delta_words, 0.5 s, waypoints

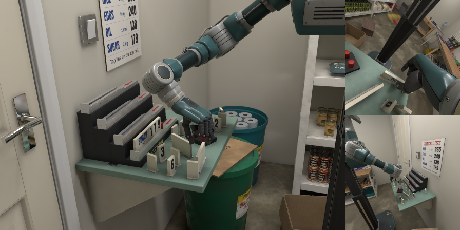R 65 446 902, 7 100 -3, 95 -7 -30, 20, tips 15 22 124, 15 72 126, 7 43 74, -10 40 66, -21 39 60. Base. Camera 1331, -1 37 93, 100 4 0

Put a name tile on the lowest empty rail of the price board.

R down 43 tipaway 1 ccw 1 close 11t500507500i500488500m500500500r500499500l500500500 B500500500
